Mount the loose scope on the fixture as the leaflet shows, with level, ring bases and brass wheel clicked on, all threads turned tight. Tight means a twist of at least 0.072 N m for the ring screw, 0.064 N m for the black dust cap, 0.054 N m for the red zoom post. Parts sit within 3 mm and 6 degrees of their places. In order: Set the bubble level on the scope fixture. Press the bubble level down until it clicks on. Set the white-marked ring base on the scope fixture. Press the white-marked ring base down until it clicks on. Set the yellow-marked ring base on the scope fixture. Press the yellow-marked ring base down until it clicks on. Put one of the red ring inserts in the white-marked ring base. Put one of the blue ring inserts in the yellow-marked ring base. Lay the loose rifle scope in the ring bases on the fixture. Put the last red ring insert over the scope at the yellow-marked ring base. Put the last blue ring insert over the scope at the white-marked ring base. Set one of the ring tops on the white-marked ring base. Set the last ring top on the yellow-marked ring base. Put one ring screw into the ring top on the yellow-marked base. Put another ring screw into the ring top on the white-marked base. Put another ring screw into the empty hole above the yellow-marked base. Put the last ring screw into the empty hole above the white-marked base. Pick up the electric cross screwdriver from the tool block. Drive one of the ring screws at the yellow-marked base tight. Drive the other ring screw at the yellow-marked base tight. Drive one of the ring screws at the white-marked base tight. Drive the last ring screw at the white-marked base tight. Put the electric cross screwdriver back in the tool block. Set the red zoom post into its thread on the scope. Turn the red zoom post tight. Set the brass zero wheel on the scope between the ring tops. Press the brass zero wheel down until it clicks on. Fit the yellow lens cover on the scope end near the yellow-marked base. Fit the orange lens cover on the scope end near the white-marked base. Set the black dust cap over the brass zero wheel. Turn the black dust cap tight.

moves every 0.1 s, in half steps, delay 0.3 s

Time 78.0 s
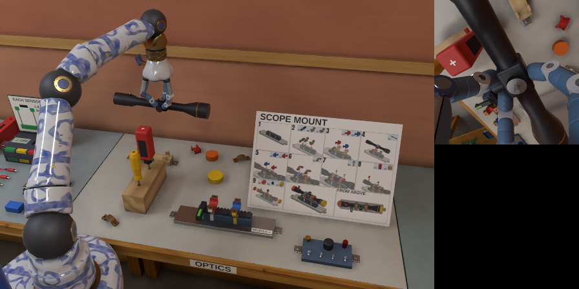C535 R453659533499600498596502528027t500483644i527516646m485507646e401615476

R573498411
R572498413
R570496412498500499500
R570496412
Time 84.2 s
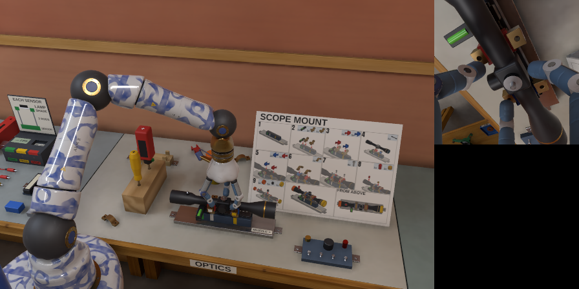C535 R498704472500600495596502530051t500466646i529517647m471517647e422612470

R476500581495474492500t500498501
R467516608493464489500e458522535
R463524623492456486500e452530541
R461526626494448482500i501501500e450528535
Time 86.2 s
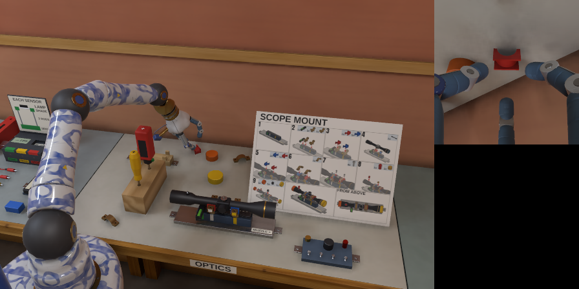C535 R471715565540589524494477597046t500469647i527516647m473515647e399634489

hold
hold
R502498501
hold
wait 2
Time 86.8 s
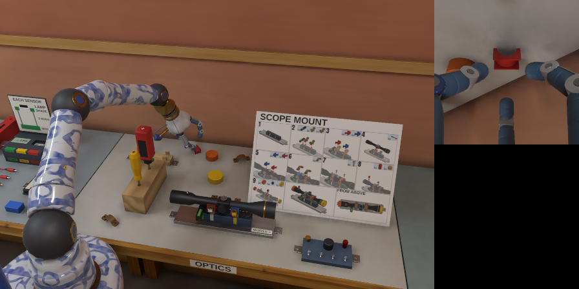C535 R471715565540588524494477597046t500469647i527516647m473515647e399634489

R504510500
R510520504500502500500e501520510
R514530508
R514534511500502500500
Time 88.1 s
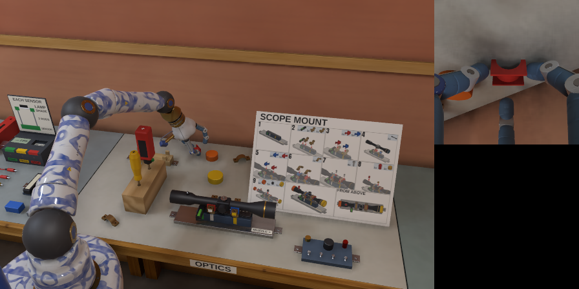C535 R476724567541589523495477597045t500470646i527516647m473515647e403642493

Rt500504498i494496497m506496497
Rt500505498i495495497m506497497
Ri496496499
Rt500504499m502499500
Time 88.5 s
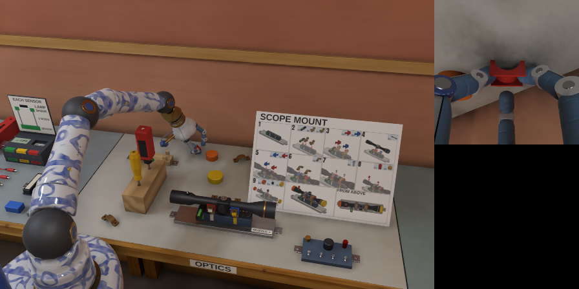C535 R476724568540589523495477597026t500479647i518512647m483510647e403642493

Ri496496498
hold
hold
R500486500
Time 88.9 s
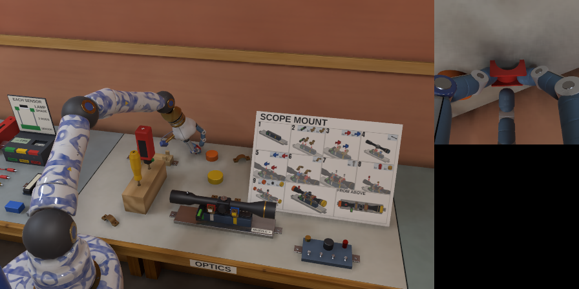C535 R476724568540588523495477597020t500480646i517512647m488507644e403641493

R498470499
R501466491500502500500
R506470478500506500500
R518474448500510500500
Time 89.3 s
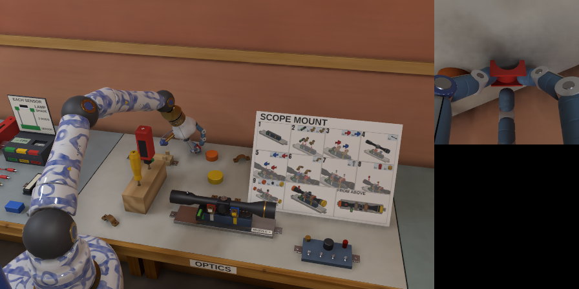C535 R476722568541588523495477597020t500480646i517512646m488507645e403641492

R531476416500514500500
R538476392500520500500
R540474384500526500500e485448467
R541474380498528499500e485458470
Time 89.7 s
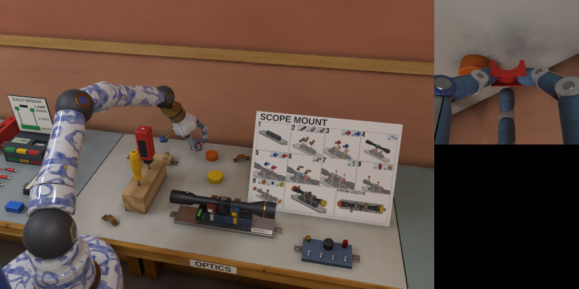C535 R477716562541588522499476597020t500480646i517512646m488507645e402635490

R542474378498530499500
R542474381498532499500i496494498
R542474381497534501500t500504499i495494498m501499500
R542474381497534501500i495494497
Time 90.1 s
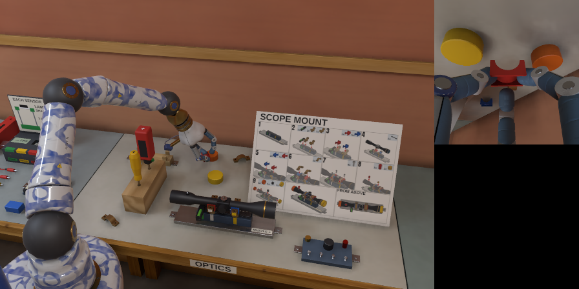C535 R486711535545588514517476595020t500480646i517512646m488507645e399623482

R543474379498534499500
R543474379498532499500e508480484
R542472381497530501500e512482484
R542474381497526501500e519480481
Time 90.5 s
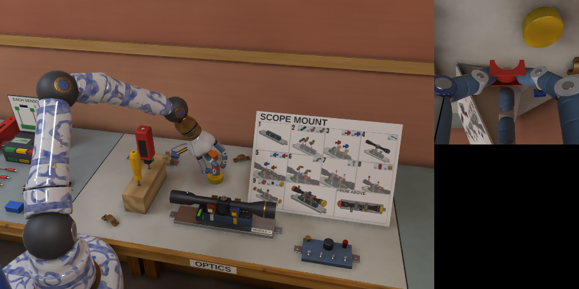C535 R495705509547588504539475589020t500480647i517512647m488507645e400615476

R542474385498524499500e524480477
R534480406498518499500e521484480
R524488430500512500500e518490485
R514504462500506500500i496495498m499501500e513498498
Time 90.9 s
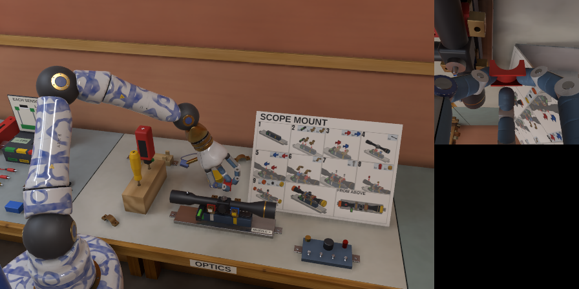C535 R504700484547588494556476579020t500480647i517512646m489506645e403610471

R506516487498504499500t500503499i497495498e509506505
R501514498e503506507
Re501504503
Ri496495498
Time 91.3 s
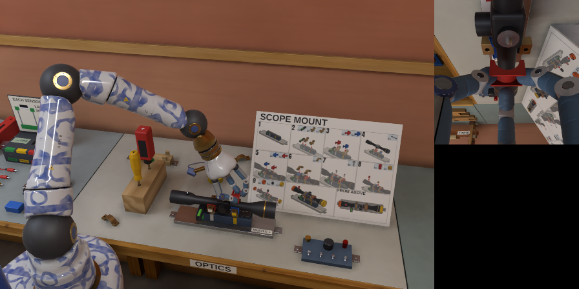C535 R508698471546588491562476575020t500480647i517512646m489506645e407607468

hold
hold
hold
R499500502
hold
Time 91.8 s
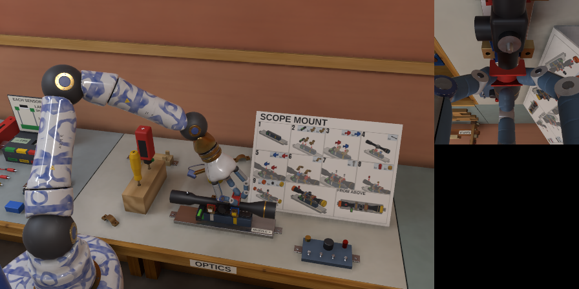C535 R508700471546588489563476574020t500480647i517512647m488507645e407608469

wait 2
R501508498506494501500
R501514498511490505500
R502514497
R500514500
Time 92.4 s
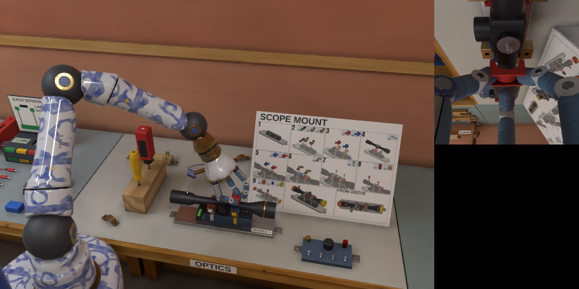C535 R508700471546588490562476574020t500480647i517512647m488507645e407608469

R499514502
R500510500
hold
hold
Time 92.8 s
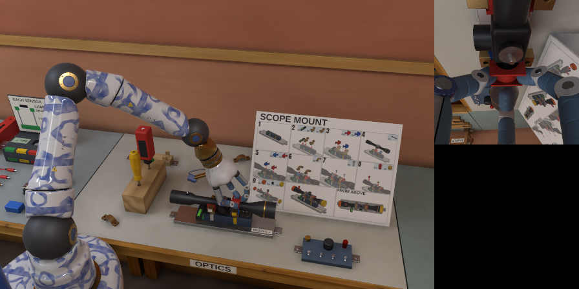C535 R508704471545589496560474576020t500480647i517512647m488507645e411605465

hold
Rt500501499i498497499
Rt500499500i500499500
Ri501501500m499501500
Rt500498500i502501500m498501500
Rt500498500i502501500m497502500
Rt500497500i503502500m497502500
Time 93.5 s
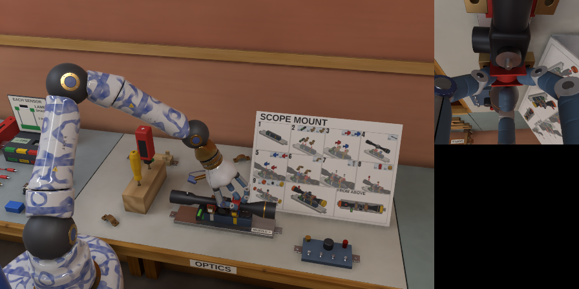C535 R508705471545589496560474576021t500479647i517512647m488507645e411606465

Rt500495500i504502500m493504501
Rt500494500i504501500m493504501
Rm494503502
Ri501499500
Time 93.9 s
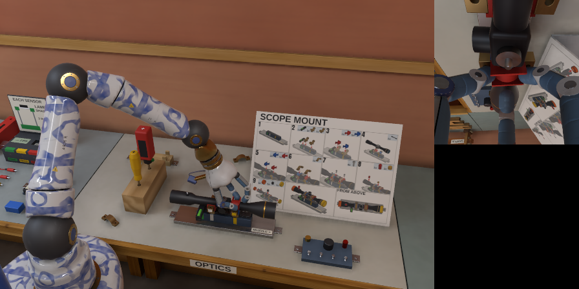C535 R508705471545589496560474576026t500478646i519513647m485509645e411606465

Rt500499501m498501501
hold
R503498499
hold
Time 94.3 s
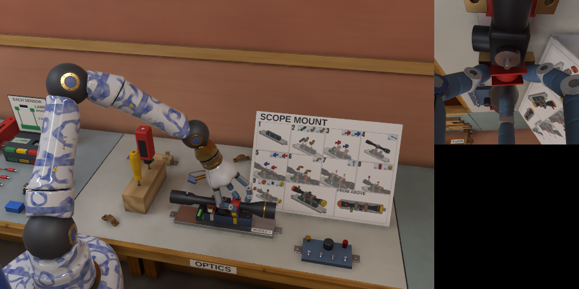C535 R508705471545589496560474576036t500473646i523514647m478513647e412606465

Rt500501500
hold
hold
R501488498t500499500i501501500m498501500
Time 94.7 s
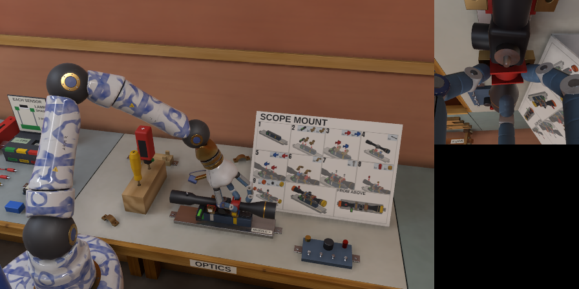C535 R509704471545589496560474576037t500473647i523513647m478513647e412606465

R501476498
R500474500
R499478502
R500470500
R501462498
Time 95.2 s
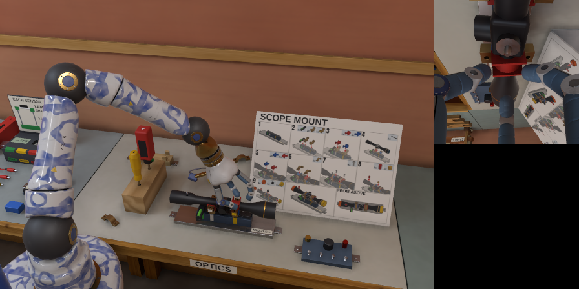C535 R509701471545589496560474576039t500472647i523514647m476514647e411605464

R500464500
R500472500
R500482500
hold
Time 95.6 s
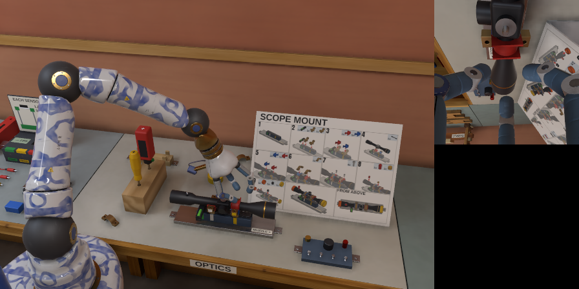C535 R509695471545589496560474576039t500472647i524514647m476514647e409603462

hold
hold
R500496500
R500484500e498486503
R500468500e498468503
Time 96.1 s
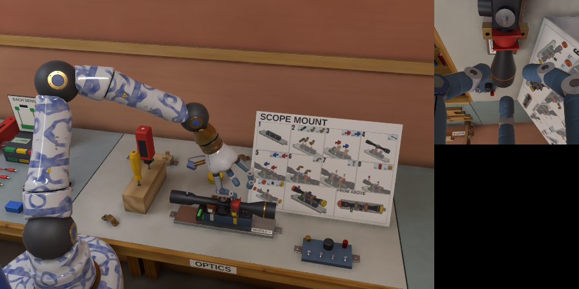C535 R509692471545589496560474576039t500472647i524514647m476514647e408602461

R500454500e497456501
R500446500e495454497
R500452500e497456498
R500458500e498458499
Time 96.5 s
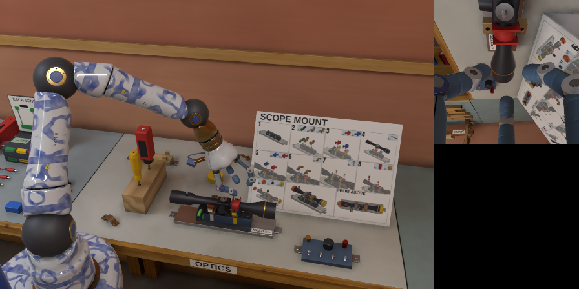C535 R509689471545589496560474576039t500472647i524514647m476514647e407599461

R500460500e499460502
R500460500e499458502
R500462500e499458502
R500470500e502460504
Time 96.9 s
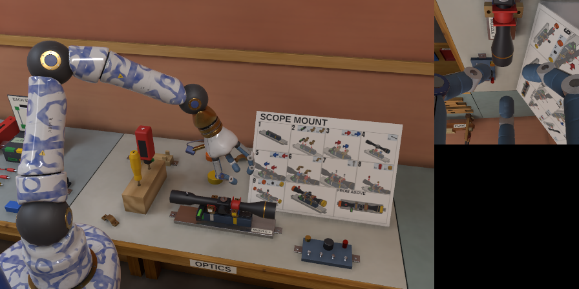C535 R509678471545589496560474576039t500472647i524514647m476514647e407590461

R500484500e501474503
Re500490500
hold
hold
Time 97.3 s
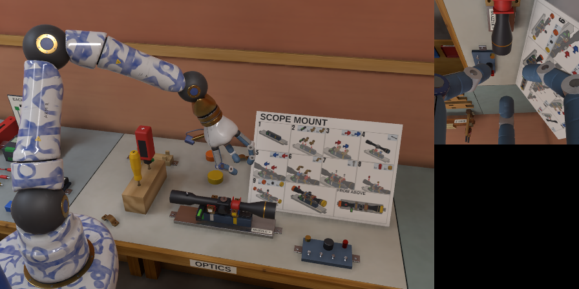C535 R509670471545589496560474576039t500472647i524514647m476514647e407581461

hold
R500498500
B503495500
B509485500
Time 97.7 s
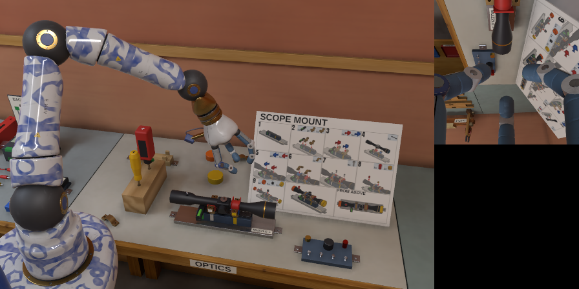C535 R509670471545589496560474576039t500472647i524514647m476514647e407580461

B516473500
B523463500
B528454501
B531449501
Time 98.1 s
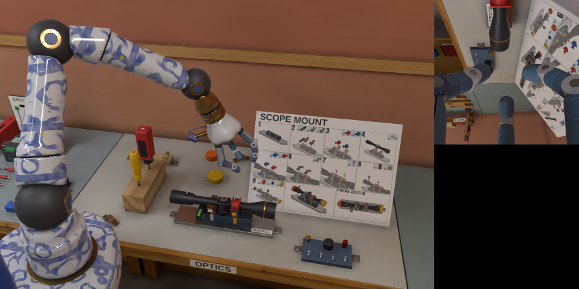C535 R511669472545589496560473576039t500472647i524514647m476514647e410580462

B532446501
B532448500
B529452500
B525459500
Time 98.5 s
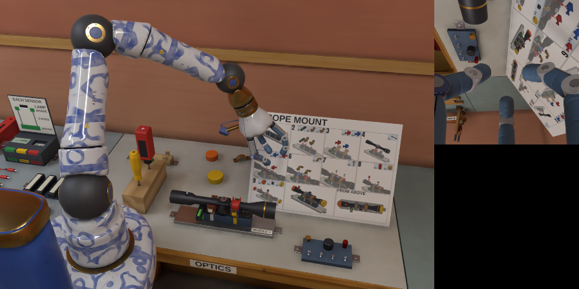C535 R535669480545589496560474576039t500472647i524514647m476514647e430580469

B519468500
B513479500
hold
hold
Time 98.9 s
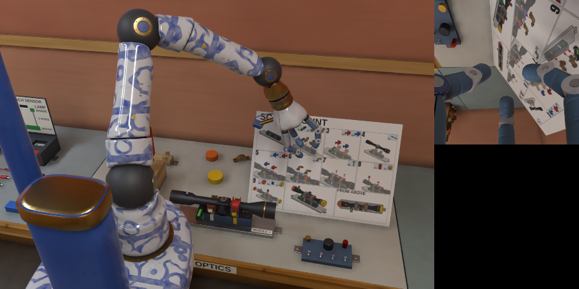C535 R556670487545589496560474576039t500472647i524514647m476514647e453580477

hold
hold
hold
hold
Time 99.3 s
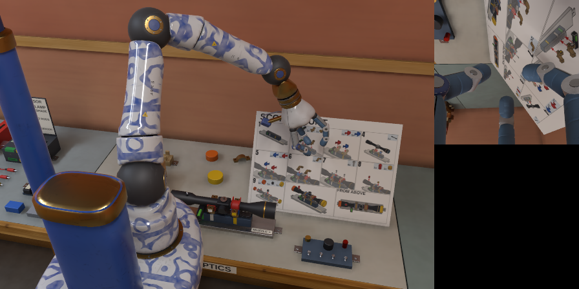C535 R560669489545589496560474576039t500472647i524514647m476514647e459580479

hold
R500484500
R500464504501500503500
R494438522501500505500
